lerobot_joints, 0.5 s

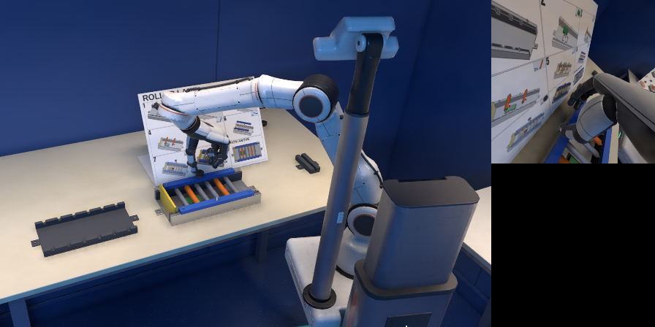R joints -58 27 86 -65 105 93, 454 401 73, 0 1 -100, 50 -87 -1, 49, tips 26 29 177, 33 100 178, 9 99 177, -14 57 94, -31 55 85. Torso joints 421. Base. Camera -1006 612 1054, 81 -19 -55, -18 -98 7
{"j1.pos": -58.5, "j2.pos": 27.1, "j3.pos": 85.7, "j4.pos": -65.1, "j5.pos": 105.4, "j6.pos": 92.7, "grip.pos": 36, "thumb_x.pos": 26.4, "thumb_y.pos": 28.7, "thumb_z.pos": 177.1, "index_x.pos": 33.3, "index_y.pos": 99.5, "index_z.pos": 178.0, "middle_x.pos": 9.3, "middle_y.pos": 99.0, "middle_z.pos": 177.5, "ring_x.pos": -14.3, "ring_y.pos": 57.2, "ring_z.pos": 93.9, "little_x.pos": -30.7, "little_y.pos": 55.1, "little_z.pos": 85.0, "t1.pos": 420.7, "forward.pos": 0.0, "left.pos": 0.0, "turn_left.pos": 0.0}

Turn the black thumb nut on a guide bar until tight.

{"j1.pos": -62.1, "j2.pos": 24.3, "j3.pos": 89.9, "j4.pos": -64.5, "j5.pos": 106.1, "j6.pos": 95.9, "grip.pos": 32, "thumb_x.pos": 21.5, "thumb_y.pos": 34.5, "thumb_z.pos": 176.4, "index_x.pos": 33.3, "index_y.pos": 99.5, "index_z.pos": 178.0, "middle_x.pos": 9.3, "middle_y.pos": 99.0, "middle_z.pos": 177.4, "ring_x.pos": -14.3, "ring_y.pos": 57.3, "ring_z.pos": 93.3, "little_x.pos": -30.1, "little_y.pos": 55.6, "little_z.pos": 84.5, "t1.pos": 420.6, "forward.pos": 0.0, "left.pos": -0.2, "turn_left.pos": 0.0}
